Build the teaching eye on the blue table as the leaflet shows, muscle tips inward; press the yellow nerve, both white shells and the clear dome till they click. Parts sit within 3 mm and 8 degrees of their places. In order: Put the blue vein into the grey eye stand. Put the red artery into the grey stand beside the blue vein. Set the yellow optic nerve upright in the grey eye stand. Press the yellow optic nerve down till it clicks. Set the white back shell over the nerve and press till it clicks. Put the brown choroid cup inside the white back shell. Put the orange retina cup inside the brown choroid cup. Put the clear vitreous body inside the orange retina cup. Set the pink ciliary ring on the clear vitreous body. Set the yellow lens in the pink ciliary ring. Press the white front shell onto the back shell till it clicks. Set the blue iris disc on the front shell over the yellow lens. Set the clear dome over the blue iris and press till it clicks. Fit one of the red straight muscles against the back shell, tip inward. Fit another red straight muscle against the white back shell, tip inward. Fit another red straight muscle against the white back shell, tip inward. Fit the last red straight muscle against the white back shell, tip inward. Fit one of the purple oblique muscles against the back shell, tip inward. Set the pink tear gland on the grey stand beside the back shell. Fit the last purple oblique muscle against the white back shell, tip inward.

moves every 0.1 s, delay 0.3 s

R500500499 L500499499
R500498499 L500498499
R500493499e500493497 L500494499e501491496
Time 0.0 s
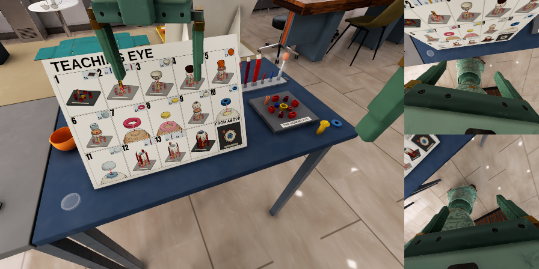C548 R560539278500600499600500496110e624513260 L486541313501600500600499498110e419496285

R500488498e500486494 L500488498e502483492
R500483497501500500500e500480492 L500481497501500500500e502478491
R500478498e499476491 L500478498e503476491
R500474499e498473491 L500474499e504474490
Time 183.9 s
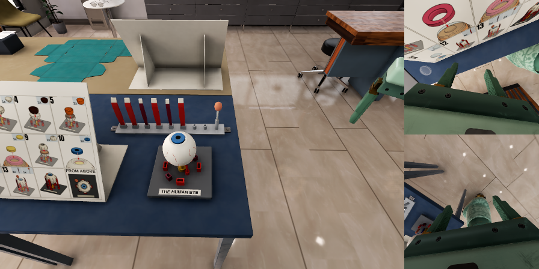C548 R592571310499600500580501441093e632518250 L364599293501600500579499439061e364545220

L445510504
L447510508
L451511513
L461510515
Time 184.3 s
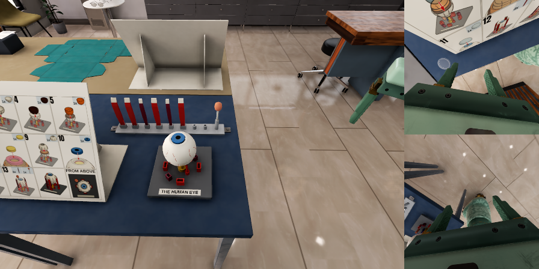C548 R592571310499600500580501441093e632518250 L341603293502600500579499438061e363544225

L478510513
L491509509
L496506505
L498502502500501501500
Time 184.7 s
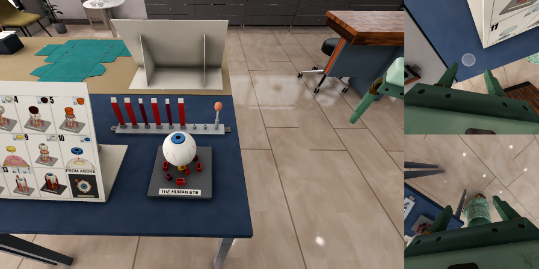C548 R592571310499600500580501441093e632517250 L322608298502600500579499438061e365540242

hold
L500500500
hold
hold
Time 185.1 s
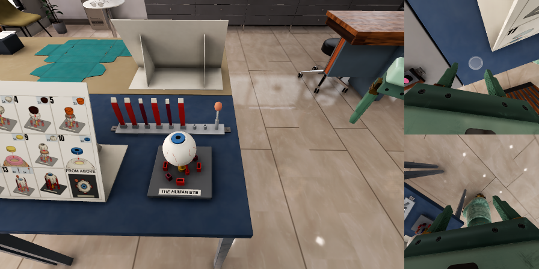C548 R592571310499600500580501441093e632517250 L319611301501600500578500438061e367541248

hold
L505507497
L509516495
L507520495
L503519497
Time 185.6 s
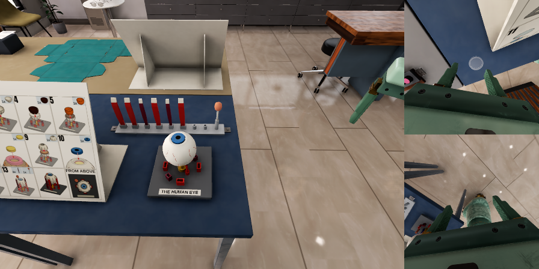C548 R592571310499600500580501441093e632517250 L320612301500600500578500438061e366541247

L501515499
L500510500
L500505500
L500503499
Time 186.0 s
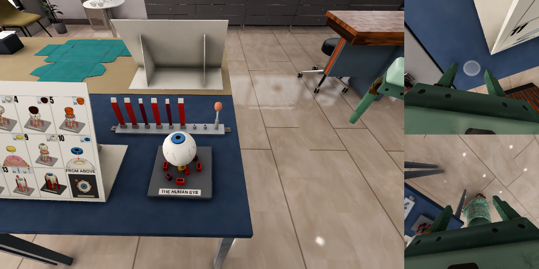C548 R592571310499600500580501441093e632517250 L322620299500600500578500438061e366543246

hold
hold
hold
hold
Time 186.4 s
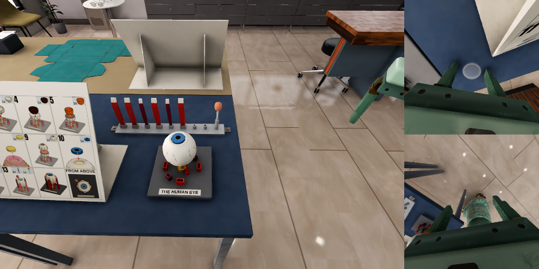C548 R592571310499600500580501441093e632517250 L322622300500600500578500438061e367544247

hold
L500499500500500500468
hold
hold
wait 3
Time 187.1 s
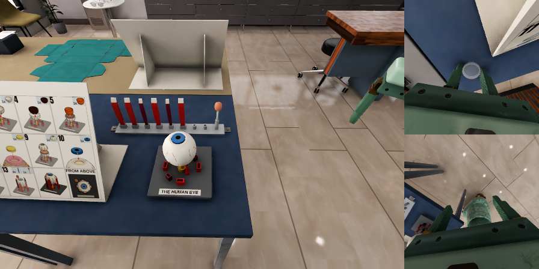C548 R592571310499600500580501441093e632517250 L322622300500600500578500438040e367544247

L501496498
L502488495
L511483490
L526483484
L540484484500499500500
L548484487
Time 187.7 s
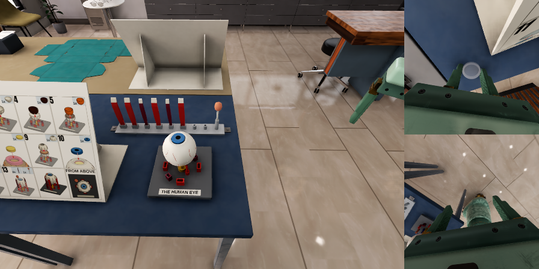C548 R592571310499600500580501441093e632517250 L322620299500600500578500438040e366543245

L553485492e501505469
L554485496e501506478
L555486498499499499500
L555486499
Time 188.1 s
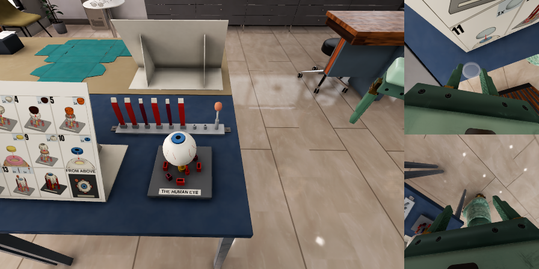C548 R592571310499600500580501441093e632517250 L337613293499600501579501438040e363543226

L555487500
L555487502
L555487503500499499500
L555487504
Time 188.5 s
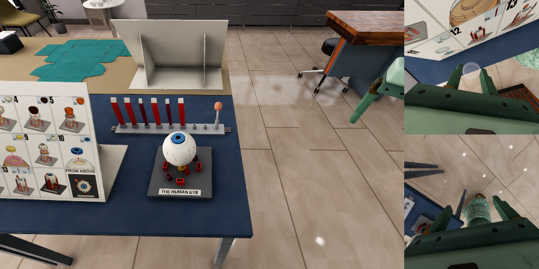C548 R592571310500600500580500441093e632517250 L360607292499600500579501439040e364544219

L556487504499499499500
L556488505499499499500
L555488506
L555488506500499499500
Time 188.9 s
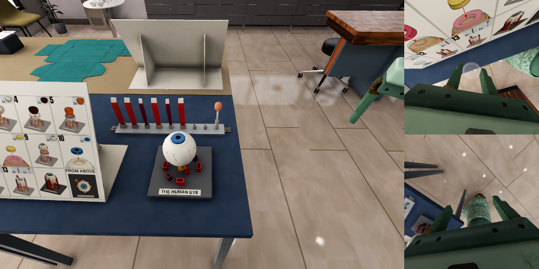C548 R592571310500600500580500441093e632517250 L383601293499600501580501440040e363542223

L555488506
L555488508e510488547
L555488509499499499500e514484550
L555488509e520482552
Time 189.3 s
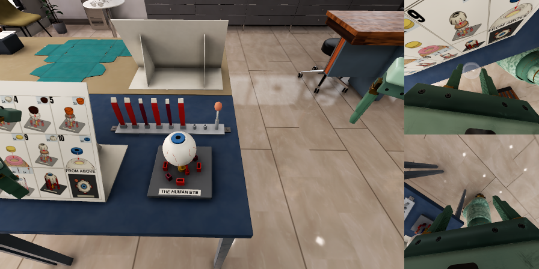C548 R592571310500600500580500441093e632517250 L406596295499600500581501441040e364540236

L554489509500499499500
L554488510
L554488510500499499500
L555488511
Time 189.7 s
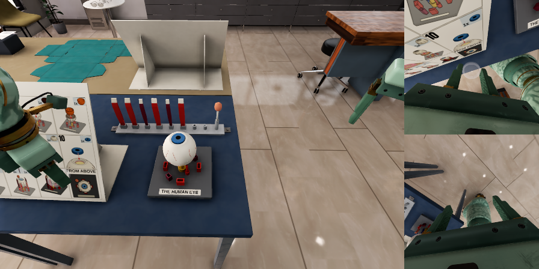C548 R592572311500600500580500441093e632518250 L429591299499600500582500442040e370535257

L554489513
L554489515500499499500
L554490516
L553490518
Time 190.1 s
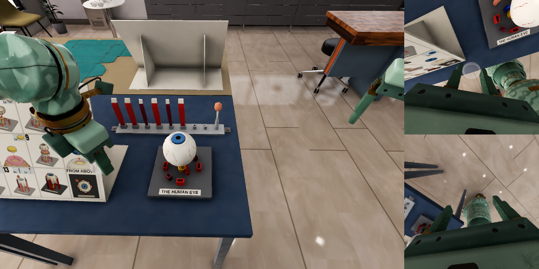C548 R592572311500600500580500441093e632518250 L452586303499600500582500443040e385528277

L550491521
L545493525
L534498523
L518503518
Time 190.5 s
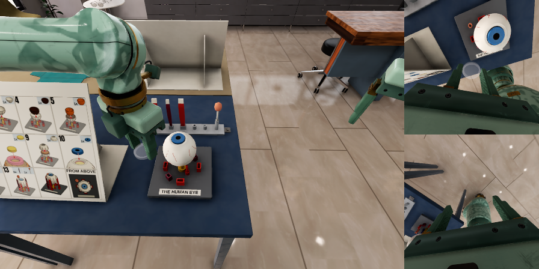C548 R592572311500600500580500441093e632518250 L474582310499600499583500444040e405522292

L506506511
L501505506
L501502502
hold
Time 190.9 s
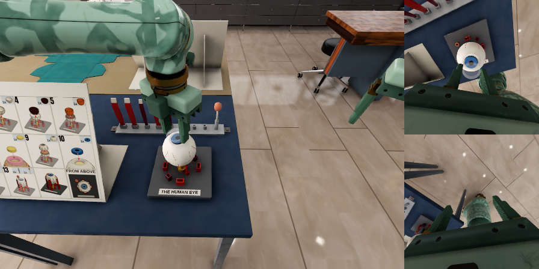C548 R592572311499600500581501441093e632518250 L489581319500600499583500444040e419522298

hold
hold
hold
hold
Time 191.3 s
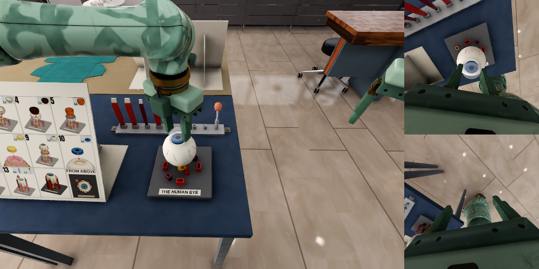C548 R592572311499600500580501441093e632518250 L489582320500600499583500444040e420522298

L500500500
L499501499
L499503499
L499504499
L500505500
L500505500
L500505499
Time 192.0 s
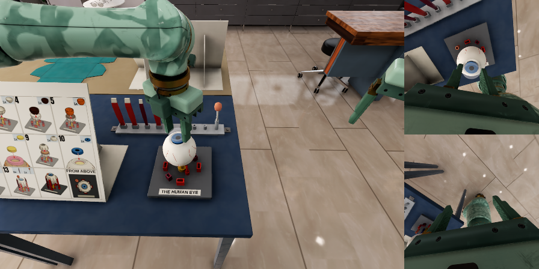C548 R592572311499600500580501441093e632518250 L489583320500600499583499444040e420523299

L500505499
hold
L499499499
hold
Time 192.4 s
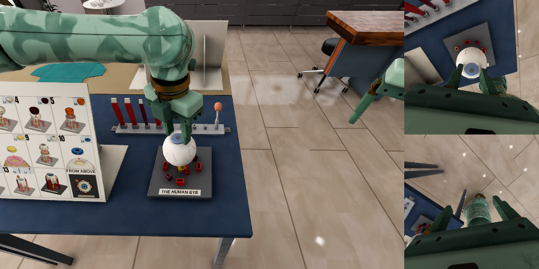C548 R592572311499600500580501441093e632518250 L489585320500600499583499444040e420524299

hold
L500500499
hold
hold
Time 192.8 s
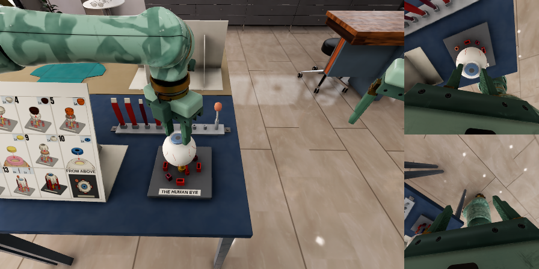C548 R592572311499600500580501441093e632518250 L489585320500600499583499444040e420524299

hold
L500503499
L500505499
L499507499
L499509500
L499510500
L499511499
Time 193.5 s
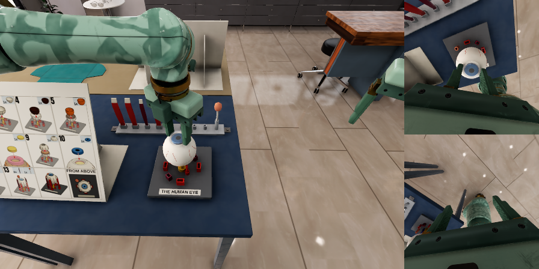C548 R592572311499600500580501441093e632518250 L489585320500600500583500444040e420525299

L499512499
L499513499
L499514499
L499514500
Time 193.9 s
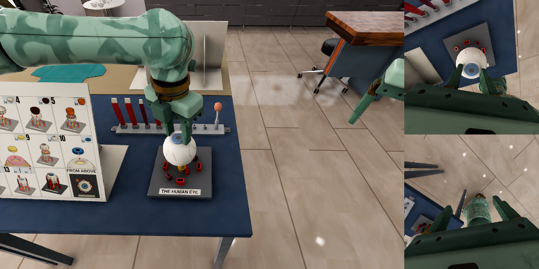C548 R592572311499600500580501441093e632518251 L489585321501600500583500444040e420525299

L499515499
L499516499
L499517499
L499518499
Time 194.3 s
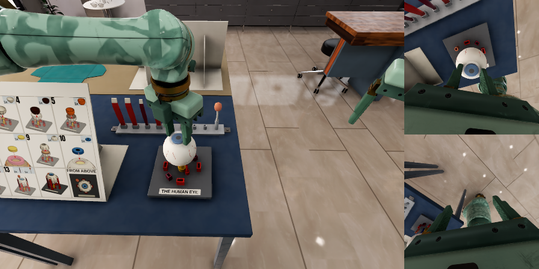C548 R592572311499600500580501441093e632518251 L489585321501600500583499444040e420525300

L500501501500500500500
L499501500499500500500
hold
R500499499
hold
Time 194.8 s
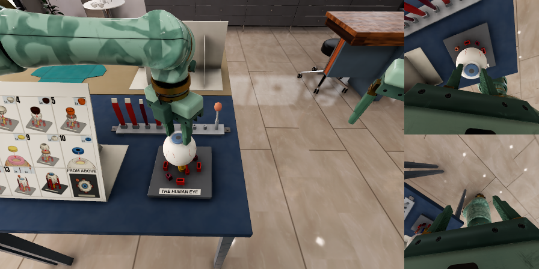C548 R592572311499600500580501441093e632518251 L489585321500600501583500444040e420525299

hold
L499500499499500501500
hold
hold
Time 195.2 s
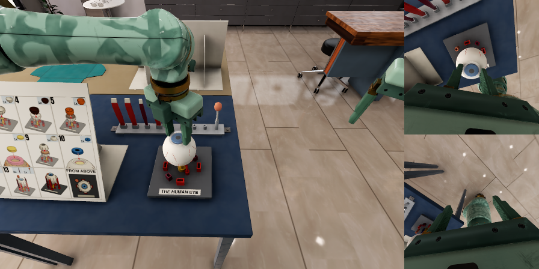C548 R592572311499600500580501441093e632518250 L489585321501600500583500444040e419525299

L500500499500500500510
hold
hold
hold
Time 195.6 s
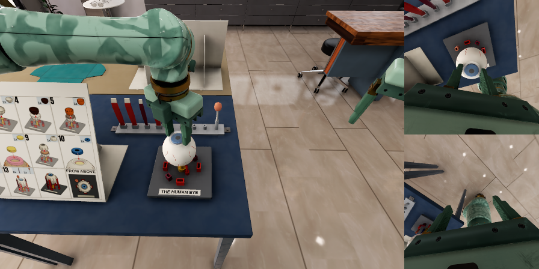C548 R592572311499600500580501441093e632518250 L489585320500600500583500444040e420524299

L500498499
L500489499
L499481503500499500500
L499481517500495501500
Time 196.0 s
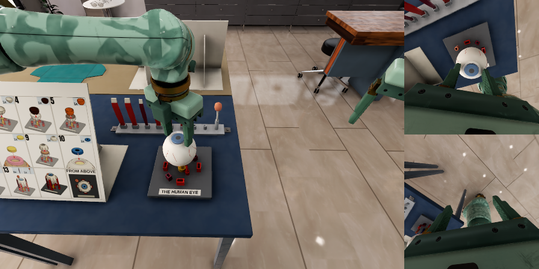C548 R592572311499600500580501441093e632518250 L489585320500600500583500444050e420524299

L498486532500490501500
L497492545500484500500
L497497550500479500500
L497501552501477500500
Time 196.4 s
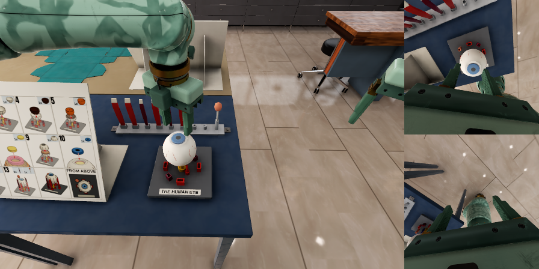C548 R592572311499600500580501441093e632518250 L489579325500600500586500448050e421521299

L497503552501477500500
L497505549501480500500
L497508544501484501500
L498511529502490501500
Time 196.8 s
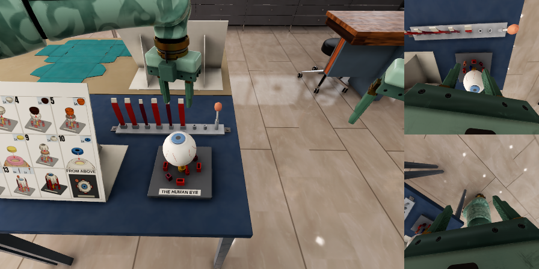C548 R592572311500600500580501441093e632518250 L488578346500600499597500476050e430521300

L499512514
L499509505501499500500
L500505502
hold
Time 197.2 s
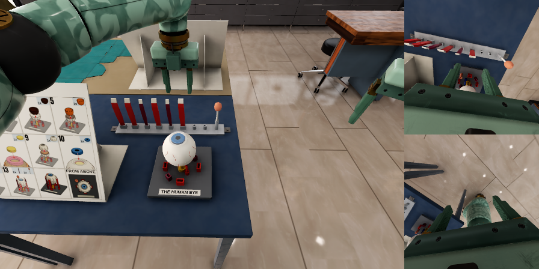C548 R592572311499600500580501441093e631518250 L487581362500600499600500496050e445527302

L500501500
hold
hold
hold
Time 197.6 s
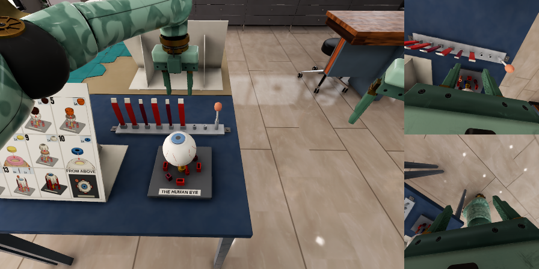C548 R592572311499600500580501441093e632518250 L487583363500600499600500496050e447529303

L500509499501498500483
L500518499501497500500
L500522499
L500519499
L500515499
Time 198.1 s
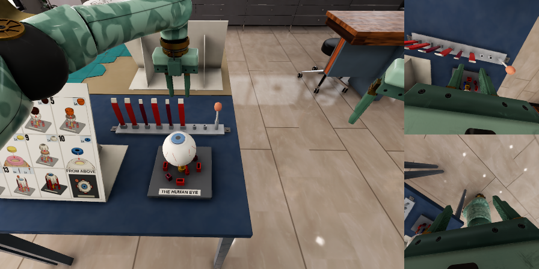C548 R592572311499600500580501441093e632518250 L487586363500600500600500498033e446530303

L500510499
L499506499
L499503500
hold
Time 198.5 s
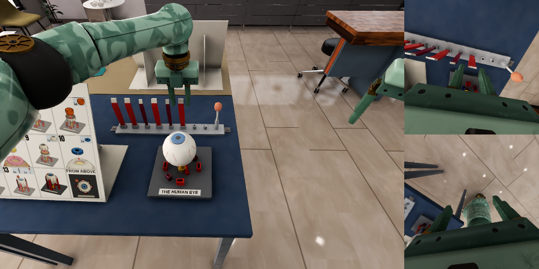C548 R592572311499600500580501441093e632518250 L487594363500600500600500499033e445535303

hold
hold
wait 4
L500499499500499500479
hold
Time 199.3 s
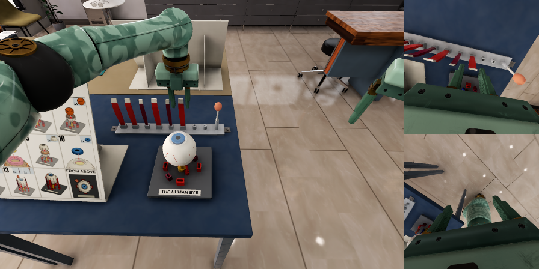C548 R592572311499600500580501441093e632518250 L487595363500600500600500499033e445535303

hold
hold
L500494500
L500484500500500500494
L500473496
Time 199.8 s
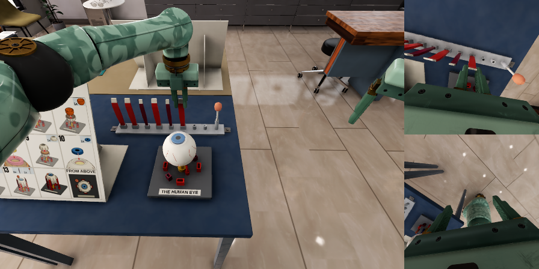C548 R592572311499600500580501441093e632518250 L487595363500600500600500500016e445535303

L501465490
L501459484500501500500
L503455477e485467494
L503454472
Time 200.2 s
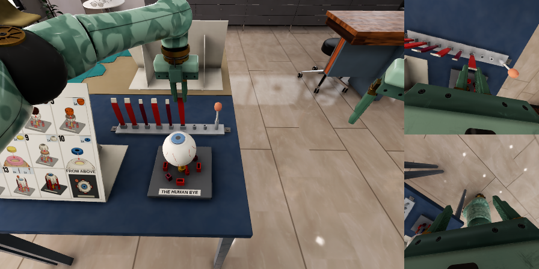C548 R592572311499600500580501441093e632518250 L487587362500600500600500500016e444532303

L502456469
L502459465499501499500
L502463461
L501468458499501500500
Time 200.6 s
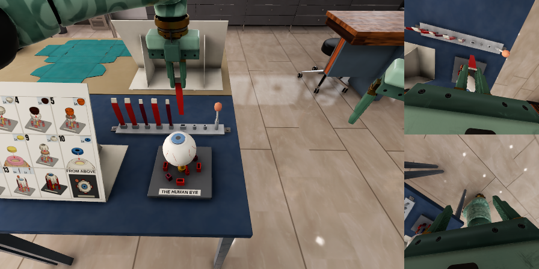C548 R592572311499600500580501441093e632518250 L488569352500600501600500499016e438519301

L500474454
L500482450499501500500
L499491448499501500500
L498501447499501500500
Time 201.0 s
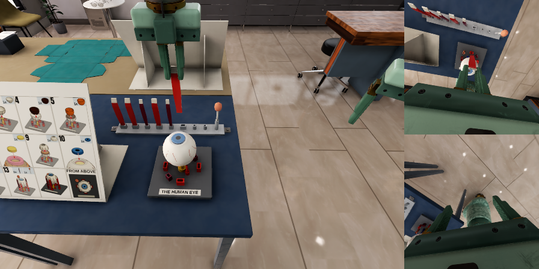C548 R592572311499600500580501441093e632518250 L488554335500600501600500497016e429507295

L497512449499501500500
L495524454499501500500
L494534461499501500500
L493542473499501500500
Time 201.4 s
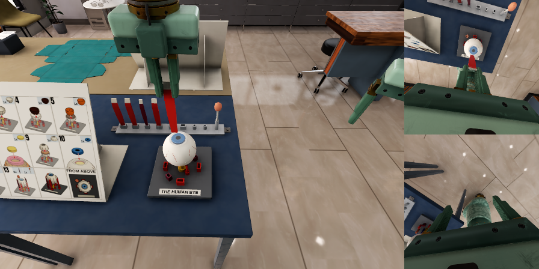C548 R592572311499600500580501441093e632518250 L488552314500600501600500496016e420499289

L492547487499501500500
L492547502499501499500
L493542515
L494533518500501500500
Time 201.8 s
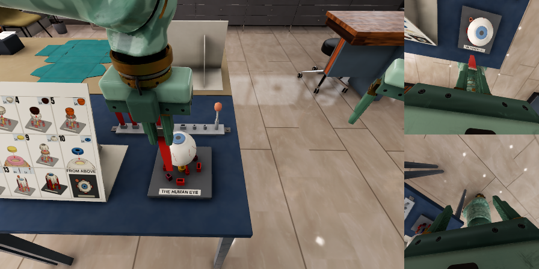C548 R592572311499600500580501441093e632518250 L485567300500600501600500495016e414502288

L496522513
L499513507
L500507504
hold
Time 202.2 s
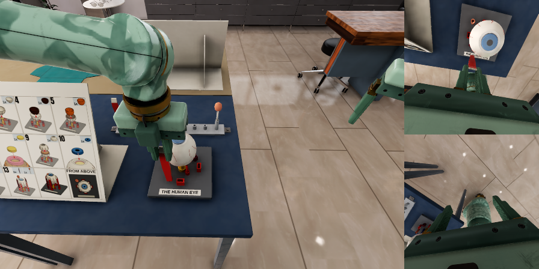C548 R592572311499600500580501441093e632518250 L482584305500600499600500493016e412514293

hold
hold
hold
hold
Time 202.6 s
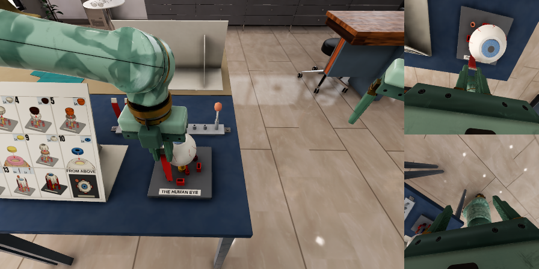C548 R592572311499600500580501441093e632518250 L482587307500600500600500493016e412517294

hold
L501500500
L503500500
L505501500501500500500
L506501499
L505500499
L505500500501500500500
L506500500
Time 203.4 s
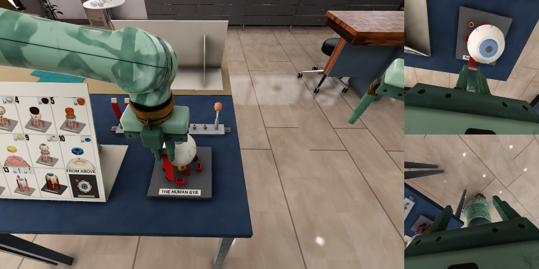C548 R592572311499600500580501441093e632518250 L483587307500600500600500493016e413517294

L506501500501501500500
L506500500
L505501499
L503502499
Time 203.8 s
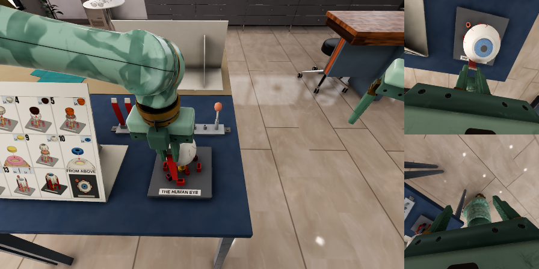C548 R592572311499600500580501441093e632518250 L486587307500600502600500493016e416517295

L501504500
L500505500
L500506499
L499506499
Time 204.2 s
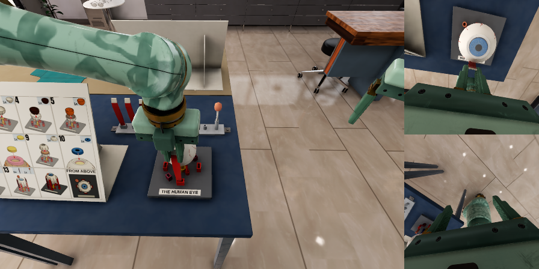C548 R592572311499600500580501441093e632518250 L488588307500600502600500492016e418517296

L499506499500500501500
L499499500
hold
L499500500500500500500
